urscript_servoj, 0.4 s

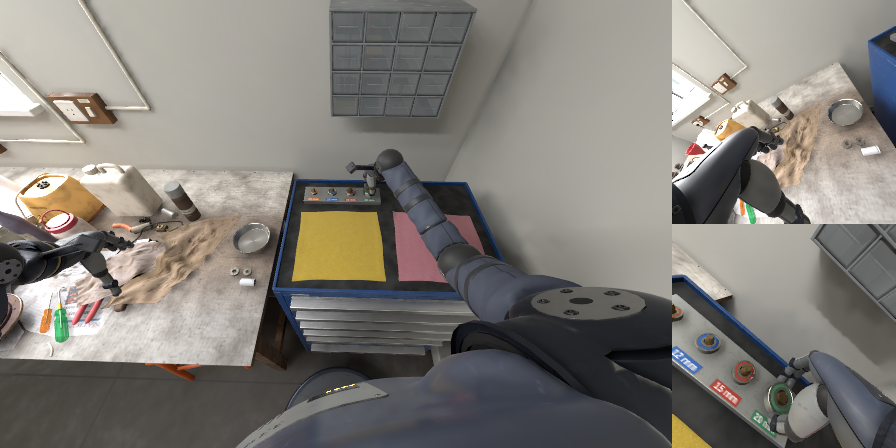R joints 33 25 -14 76 16 -70 23, 657 -351 996, 0 1 -100, 96 -27 0, 40, tips 15 17 124, 24 72 125, 6 73 125, -10 43 56, -22 42 51. L joints 18 50 -6 120 43 -87 26, 503 335 1126, 0 0 -100, -100 0 0, 96, tips 15 12 123, 21 -106 124, 4 -106 125, -13 -107 122, -28 -104 102. Torso joints 872. Base. Head -20 52. Camera 121 -26 1577, 58 -21 -79, -34 -94 0
servoj([0.5728, 0.4427, -0.2412, 1.3334, 0.2755, -1.2239, 0.4046]) # right
rq_move(149) # right
set_thumb([0.015, 0.017, 0.124]) # right
set_index([0.024, 0.072, 0.125]) # right
set_middle([0.006, 0.073, 0.125]) # right
set_ring([-0.010, 0.043, 0.056]) # right
set_little([-0.022, 0.042, 0.051]) # right
servoj([0.3110, 0.8662, -0.1095, 2.0924, 0.7482, -1.5242, 0.4573]) # left
rq_move(0) # left
set_thumb([0.015, 0.012, 0.123]) # left
set_index([0.021, -0.106, 0.124]) # left
set_middle([0.004, -0.106, 0.125]) # left
set_ring([-0.013, -0.107, 0.122]) # left
set_little([-0.028, -0.104, 0.102]) # left
set_torso([0.872])
set_base([0.000, 0.000, 0.0000])
set_head([-0.3490, 0.9063])

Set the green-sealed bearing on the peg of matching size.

servoj([0.5668, 0.4391, -0.2423, 1.3206, 0.2715, -1.2052, 0.4049]) # right
rq_move(188) # right
set_thumb([0.016, 0.030, 0.122]) # right
set_index([0.023, 0.067, 0.124]) # right
set_middle([0.006, 0.068, 0.124]) # right
set_little([-0.021, 0.041, 0.051]) # right
servoj([0.3128, 0.8653, -0.1113, 2.0912, 0.7474, -1.5247, 0.4572]) # left
set_base([0.000, 0.000, -0.0001])
